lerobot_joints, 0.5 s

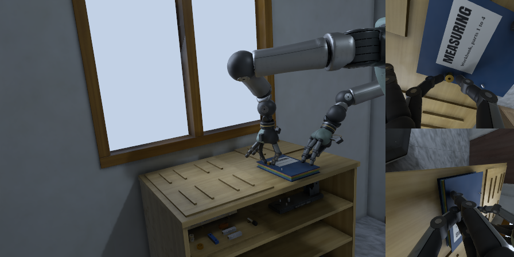R joints 67 -2 -101 83 -42 0 54, 340 271 38, -26 61 -75, -30 69 66, 0, tips 0 26 136, 23 9 155, 0 34 156, -23 9 155. L joints 83 82 -108 115 -68 -11 159, 368 439 45, 0 0 -100, -79 -61 0, 22, tips 0 21 145, 23 -102 129, 0 -19 146, -23 -103 129. Torso joints 748. Base. Camera -843 782 495, 98 -2 -22, -4 -99 -10
{"right_j1.pos": 66.7, "right_j2.pos": -2.2, "right_j3.pos": -100.6, "right_j4.pos": 82.8, "right_j5.pos": -41.8, "right_j6.pos": 0.5, "right_j7.pos": 54.4, "right_grip.pos": 0, "right_thumb_x.pos": 0.0, "right_thumb_y.pos": 26.3, "right_thumb_z.pos": 135.5, "right_index_x.pos": 23.0, "right_index_y.pos": 9.3, "right_index_z.pos": 155.4, "right_middle_x.pos": 0.0, "right_middle_y.pos": 34.3, "right_middle_z.pos": 155.8, "right_ring_x.pos": -23.0, "right_ring_y.pos": 9.5, "right_ring_z.pos": 155.3, "left_j1.pos": 83.4, "left_j2.pos": 82.0, "left_j3.pos": -107.9, "left_j4.pos": 115.0, "left_j5.pos": -68.1, "left_j6.pos": -10.8, "left_j7.pos": 158.8, "left_grip.pos": 17, "left_thumb_x.pos": 0.0, "left_thumb_y.pos": 20.8, "left_thumb_z.pos": 144.6, "left_index_x.pos": 23.0, "left_index_y.pos": -102.5, "left_index_z.pos": 129.3, "left_middle_x.pos": 0.0, "left_middle_y.pos": -18.8, "left_middle_z.pos": 146.0, "left_ring_x.pos": -23.0, "left_ring_y.pos": -102.9, "left_ring_z.pos": 128.8, "t1.pos": 747.7, "forward.pos": 0.0, "left.pos": 0.0, "turn_left.pos": 0.0}

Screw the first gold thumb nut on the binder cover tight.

{"right_j1.pos": 66.4, "right_j2.pos": -2.8, "right_j3.pos": -101.3, "right_j4.pos": 82.0, "right_j5.pos": -42.0, "right_j6.pos": -0.1, "right_j7.pos": 54.3, "right_grip.pos": 0, "right_thumb_x.pos": 0.0, "right_thumb_y.pos": 31.6, "right_thumb_z.pos": 130.8, "right_index_x.pos": 23.0, "right_index_y.pos": -1.6, "right_index_z.pos": 152.3, "right_middle_x.pos": 0.0, "right_middle_y.pos": 21.7, "right_middle_z.pos": 154.8, "right_ring_x.pos": -23.0, "right_ring_y.pos": 1.5, "right_ring_z.pos": 153.3, "left_j1.pos": 83.5, "left_j2.pos": 81.9, "left_j3.pos": -107.8, "left_j4.pos": 115.0, "left_j5.pos": -68.2, "left_j6.pos": -10.8, "left_j7.pos": 158.8, "left_grip.pos": 0, "left_thumb_x.pos": 0.0, "left_thumb_y.pos": 14.8, "left_thumb_z.pos": 144.6, "left_index_x.pos": 23.0, "left_index_y.pos": -103.5, "left_index_z.pos": 128.3, "left_middle_x.pos": 0.0, "left_middle_y.pos": -4.9, "left_middle_z.pos": 141.2, "left_ring_x.pos": -23.0, "left_ring_y.pos": -103.6, "left_ring_z.pos": 128.5, "t1.pos": 747.0, "forward.pos": 0.0, "left.pos": 0.0, "turn_left.pos": 0.0}
